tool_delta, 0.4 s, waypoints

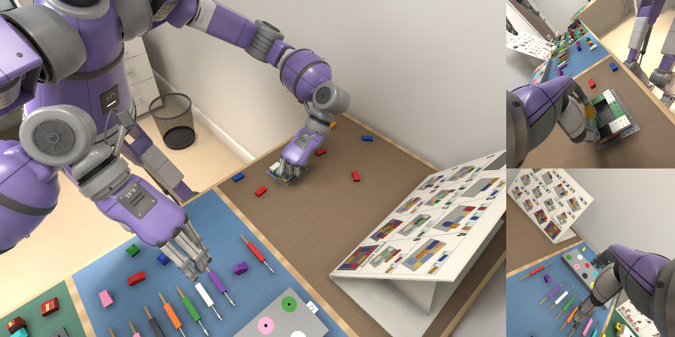R -140 430 231, 0 100 0, 85 0 -52, 96, tips 15 -12 123, 21 106 124, 4 106 125, -13 107 122. L 86 633 547, -1 100 1, 71 0 70, 16, tips 16 -25 107, 17 -67 108, 7 -45 63, -10 -43 56. Base. Camera 655, -3 75 67, 100 4 0

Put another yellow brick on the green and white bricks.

R500500500 L500500500500499500502t500502500i500498500m500500500r500500500 B500500500
